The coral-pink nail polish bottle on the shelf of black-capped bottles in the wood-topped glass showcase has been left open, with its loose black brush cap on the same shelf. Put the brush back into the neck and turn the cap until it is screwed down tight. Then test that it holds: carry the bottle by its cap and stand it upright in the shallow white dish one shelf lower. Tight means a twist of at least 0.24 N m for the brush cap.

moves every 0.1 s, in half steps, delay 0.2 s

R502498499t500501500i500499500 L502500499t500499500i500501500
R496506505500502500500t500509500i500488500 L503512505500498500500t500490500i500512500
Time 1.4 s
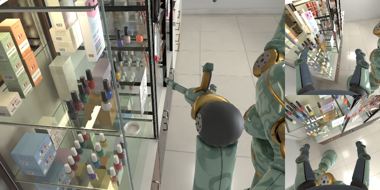C538 R551564456447579529551503586083t500451596i500549597e618569466 L516578365490527596596526502083t500550596i500451597e520625301

R485516516502504501500t500512500 L501532513502494499500t500488500i500512500
R470528531501508502500t500511499i500490499 L498558522505488497500t500489500i500511500
R456538544503510503500t500508499i500490499 L493582531505484495500t500492500i500510500
R450546550503512503500t500506500i500489500 L480590534506482493500t500494500i500509500
R448548552503512503500t500505500i500488500 L460588532506482493500t500495500i500504500
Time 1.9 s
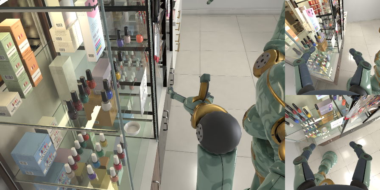C538 R546568461447579532554502584062t500463596i500536597e617570468 L515587368485525595596525509063t500537597i500464597e522631300

R448548552503512503500t500505500i500489500 L452586530505484495500t500495500i500503500
R448548552503512503500t500506500i500495500 L456590531505484497500t500501500i500507499
R450548550503512503500t500507500i500496500 L468594532505484495500t500500499i500502500
R450546550503514503500t500508500 L479596531505486495500t500498500e557570527
R450546550503514503500t500501500i500493499 L489598530505486495500t500495500i500506500
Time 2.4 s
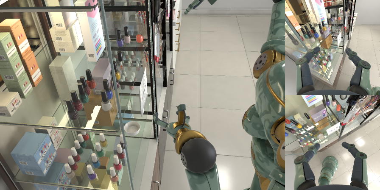C538 R531582475449576540563501578040t500472596i500522597e610573474 L504612377471521593595519525048t500531597i500473597e533651302

R450548550504512501500t500505499i500487497 L501600532505484495500t500490499i500515497
R450548550504512501500i500496499 L515600529505484497500t500499500i500498500
R448546550505512504500t500503500i500504501 L526600526505484495500
R448548550505512504500 L537598525506482493500t500504500
R450548550503514503500 L546594521508480494500t500502500
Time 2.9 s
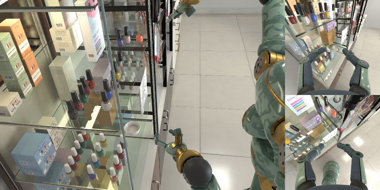C538 R517595489454574548572500569023t500480596i500514595e600573477 L503639386459518589591513539036t500525596i500478596e552667309

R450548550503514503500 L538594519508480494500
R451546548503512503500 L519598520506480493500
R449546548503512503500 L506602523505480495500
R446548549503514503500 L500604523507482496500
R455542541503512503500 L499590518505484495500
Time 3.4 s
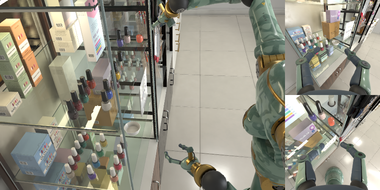C538 R502608504458572556580500560029t500480596i500520597e585573478 L510666392444515582583505556046t500528596i500472597e579674316

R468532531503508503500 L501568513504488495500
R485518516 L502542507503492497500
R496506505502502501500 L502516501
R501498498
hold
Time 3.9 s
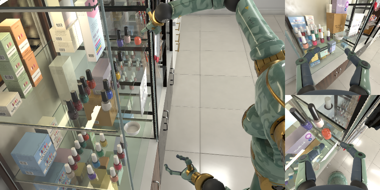C538 R493618513461570560584500554029t500480596i500520597e572575477 L510684397436514575576500565046t500528596i500472597e585676322

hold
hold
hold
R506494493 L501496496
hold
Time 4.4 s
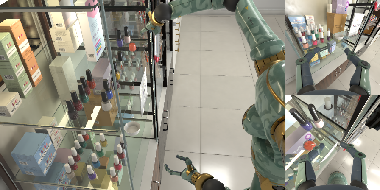C538 R493617513461569561585500553029t500480596i500520597e571575477 L510684397436514575576500565046t500528596i500472597e585676322

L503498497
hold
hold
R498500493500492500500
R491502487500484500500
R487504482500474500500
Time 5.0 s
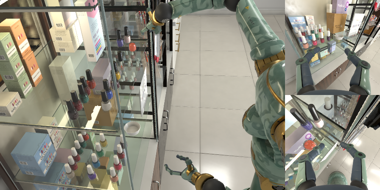C538 R493617513462569561585500553029t500480596i500520597e571575477 L510684397436514575576500565046t500528596i500472597e585676322

R481508478500466500500
R479508477500462500500
R479508477500462500500
R479508479500462500500
R476510481500464500500
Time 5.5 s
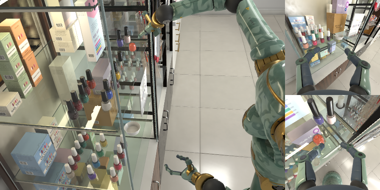C538 R488619508448570549568500573029t500480596i500520597e573578479 L510684397436514575576500565046t500528596i500472597e585676322

R468516489499470502500
R463520500499480502500
R467516505500490500500
R477510506
R491504502
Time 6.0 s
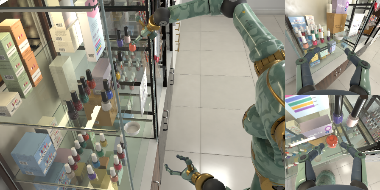C538 R480623505436569532545501589029t500480596i500520597e569583480 L510684397436514575576500565046t500528596i500472597e585676322

hold
hold
R503498497
hold
R505494497
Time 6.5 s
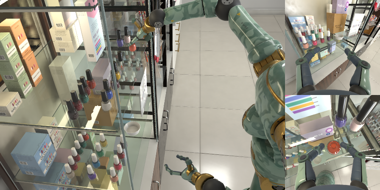C538 R477625507435570531544500590029t500480596i500520597e565584479 L510684397436514575576500565046t500528596i500472597e585676322

R509490498
hold
hold
hold
Rt500504500i500495500
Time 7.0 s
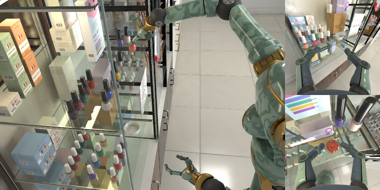C538 R477624507435570531544500590029t500480596i500520597e566584480 L510684397436514575576500565046t500528596i500472597e585676322

hold
Rt500504500i500495500
Rt500504500i500495500
Rt500504500i500495500
Rt500504500i500495500
Rt500504500i500495500
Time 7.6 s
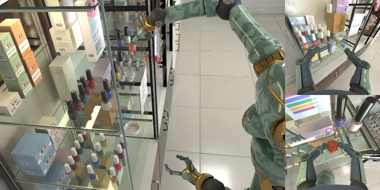C538 R477624507435570531544500590018t500485596i500514597e566584480 L510684397436514575576500565046t500528596i500472597e585676322

Rt500504500i500498500
Rt500503499i500493497
Rt500507497i500487494
Ri500486494
Rt500508496
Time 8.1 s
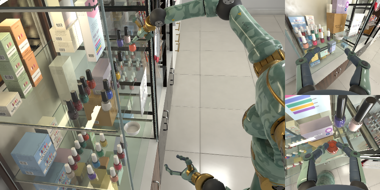C538 R477624507435570531544500590013t500487597i500511597e566584480 L510684397436514575576500565046t500528596i500472597e585676322

hold
Rt500503499i500497499
Rt500502500
Rt500491503i500512504
Rt500479502i500526503
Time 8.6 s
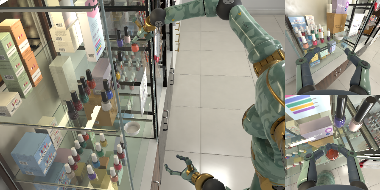C538 R477624507435570531544500590000t500493594i500502594e566584480 L510684397436514575576500565046t500528596i500472597e585676322

Ri500524502
hold
hold
hold
hold
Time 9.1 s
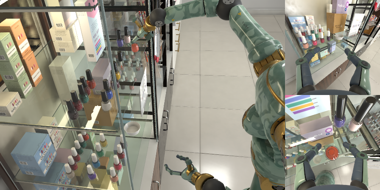C538 R477624507435570531544500590042t500473596i500526597e566584480 L510684397436514575576500565046t500528596i500472597e585676322

R506502493501500498500
R509506492499500496500
R511510491497500495500
R511512491497500495500
R511510491497500495500
R511508491497500495500
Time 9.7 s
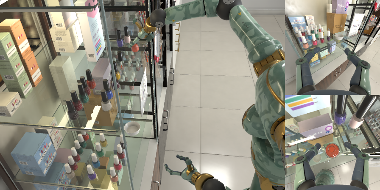C538 R478626506437572530544500590044t500472596i500527597e567584480 L510684397436514575576500565046t500528596i500472597e585676322

R508504494
hold
hold
Rt500505500i500495500
hold
Rt500505500i500495500
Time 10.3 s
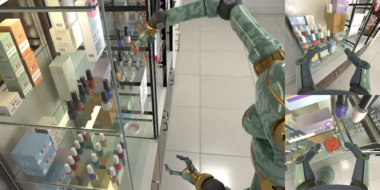C538 R480628505439574529544500590044t500472596i500527597e567584480 L510684397436514575576500565046t500528596i500472597e585676322

Rt500505500i500495500
Rt500505500i500495500
Rt500505500i500495500
Rt500505500i500495500
Rt500505500i500495500
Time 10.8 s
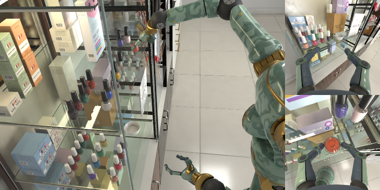C538 R480628505439574529544500590030t500480596i500520597e567584480 L510684397436514575576500565046t500528596i500472597e585676322

Rt500501500i500497500
Rt500504499i500492498
Rt500509497i500485495
Rt500514495i500481492
hold
Rt500514494i500481492
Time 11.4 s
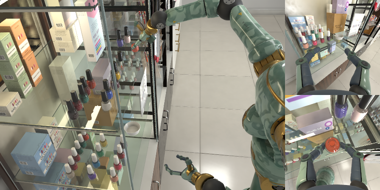C538 R480628505439574529544500590022t500483597i500516597e567584480 L510684397436514575576500565046t500528596i500472597e585676322

Rt500514495
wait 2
R506486493
R517476490
R550476477
R583484465500496500500e587510525
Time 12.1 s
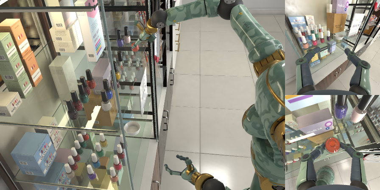C538 R481626505439574529544500590021t500484596i500516596e568584480 L510684397436514575576500565046t500528596i500472597e585676322

R597492465500490500500e603542532
R596498475500484500500e600592535
R579508471501480498500e574648532
R553516459500478500500e525688515 Le497500503
R542520456500478500500
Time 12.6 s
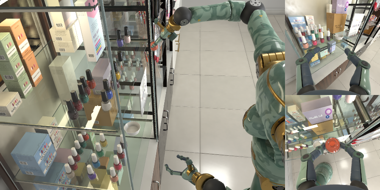C538 R502625498437574524536500593021t500484596i500516596e590593487 L510684397436514575576500565046t500528596i500472597e585676322

R532530447500478500500
R515544427500476500500
R500552413500474500500
R491556408500474500500
R488558409500474500500
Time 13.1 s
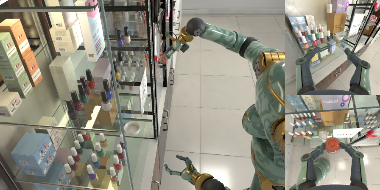C538 R509634483434574510514500599021t500484596i500516596e594629486 L510684396436514575576500565046t500528596i500472597e585676322

R490558410498472499500e490522493
R490556410498472499500e482530491
R490556410500472500500
R488556409500472500500
R490556410500474500500
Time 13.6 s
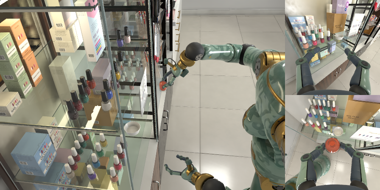C538 R506649459434574492489500599021t500484596i500516596e592635484 L510684397436514575576500565046t500528596i500472597e585676323

R491556408499474502500
R491556408500472500500
R490556410500472500500
R488556411500472500500
R490556412500474500500
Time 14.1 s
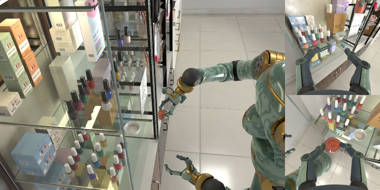C538 R503665434438574476464500593021t500484596i500516596e583649477 L510684397436514575576500565046t500528596i500472597e585676323

R490556410500474500500
R491548421500476500500 L498498501
R495536438500482500500 L491498510
R498520464499490502500 L484498520
R500508485500496500500 L479498529
